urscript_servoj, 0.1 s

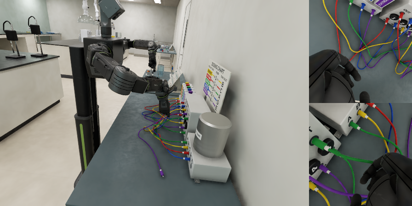R joints 77 56 -99 116 62 -61 165, 488 -156 174, 29 70 -65, 9 -69 -71, 11, tips 15 23 90, 14 56 92, 6 37 62, -9 34 55, -18 32 50. L joints 84 98 -80 129 126 -71 87, 327 246 366, -26 -91 -32, -43 -18 88, 11, tips 14 -23 91, 14 -56 92, 6 -37 62, -9 -33 55, -18 -33 50. Torso joints 872. Base. Camera 407 -1061 628, -2 91 -41, 99 6 9
servoj([1.3520, 0.9735, -1.7338, 2.0269, 1.0793, -1.0615, 2.8817]) # right
rq_move(222) # right
set_thumb([0.015, 0.023, 0.090]) # right
set_index([0.014, 0.056, 0.092]) # right
set_middle([0.006, 0.037, 0.062]) # right
set_ring([-0.009, 0.034, 0.055]) # right
set_little([-0.018, 0.032, 0.050]) # right
servoj([1.4644, 1.7173, -1.3906, 2.2577, 2.1917, -1.2388, 1.5189]) # left
rq_move(220) # left
set_thumb([0.014, -0.023, 0.091]) # left
set_index([0.014, -0.056, 0.092]) # left
set_middle([0.006, -0.037, 0.062]) # left
set_ring([-0.009, -0.033, 0.055]) # left
set_little([-0.018, -0.033, 0.050]) # left
set_torso([0.872])
set_base([0.000, 0.000, 0.0000])

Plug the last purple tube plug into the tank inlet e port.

servoj([1.3947, 1.1314, -1.8163, 2.1982, 0.9544, -1.1510, 2.8367]) # right
rq_move(220) # right
set_thumb([0.015, 0.022, 0.090]) # right
set_middle([0.005, 0.036, 0.062]) # right
set_ring([-0.009, 0.033, 0.055]) # right
servoj([1.4638, 1.7164, -1.3911, 2.2579, 2.1896, -1.2378, 1.5198]) # left
rq_move(218) # left
set_index([0.014, -0.057, 0.092]) # left
set_middle([0.006, -0.036, 0.062]) # left
set_ring([-0.009, -0.034, 0.055]) # left
set_base([0.000, 0.000, 0.0003])
